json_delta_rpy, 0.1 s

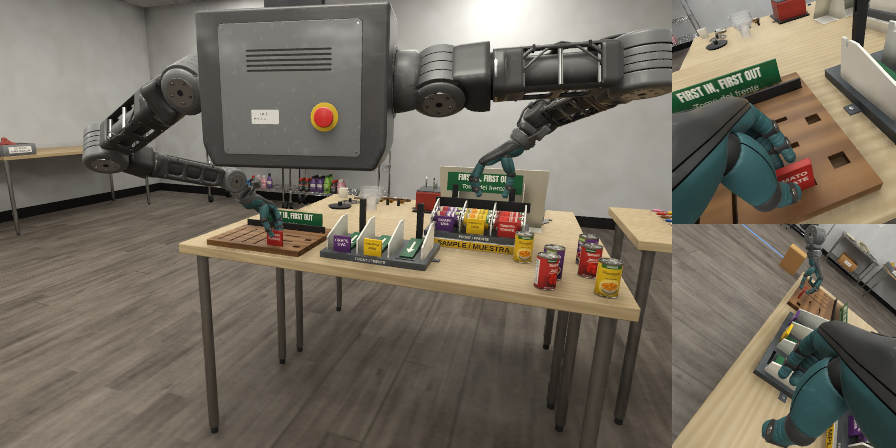R 372 -398 237, 0 0 -100, 14 99 0, 49, tips 15 15 124, 21 79 126, 4 79 125, -13 79 122. L 479 242 64, -7 -34 -94, -98 18 1, 22, tips 15 -28 125, 24 -65 126, 6 -65 126, -10 -40 66. Base. Camera -834 -244 431, 95 21 -24, 21 -98 0

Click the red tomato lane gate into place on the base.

{"left": {"position": {"x": 0.2, "y": 0.2, "z": -0.6}}}
